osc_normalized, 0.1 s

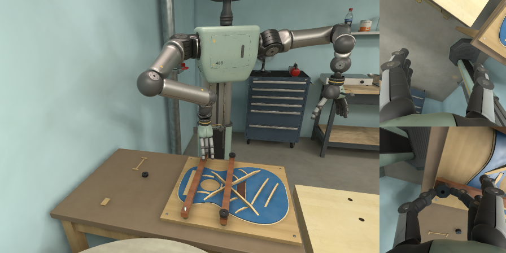R 240 -153 85, 1 0 -100, 100 -4 1, 25, tips 0 -22 144, 23 78 145, 0 21 146, -23 77 145. L 371 415 275, -1 1 -100, 0 -100 -1, 126, tips 0 76 145, 23 -74 147, 0 -74 147, -23 -74 147. Base. Camera 1226 -391 670, -90 15 -41, 17 98 -3

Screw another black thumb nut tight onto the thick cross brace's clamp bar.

[0.000, 0.000, 0.016, 0.000, 0.000, 0.000, 0.84, 0.000, 0.000, 0.000, 0.000, 0.000, 0.000, 0.000, 0.000, 0.000, 0.000, 0.000, 0.000, 0.002, 0.000, -0.001, 0.000, 0.000, 0.000, -1.00, 0.000, 0.000, 0.000, 0.000, 0.000, 0.000, 0.000, 0.000, 0.000, 0.000, 0.000, 0.000, 0.000, 0.000, 0.000]
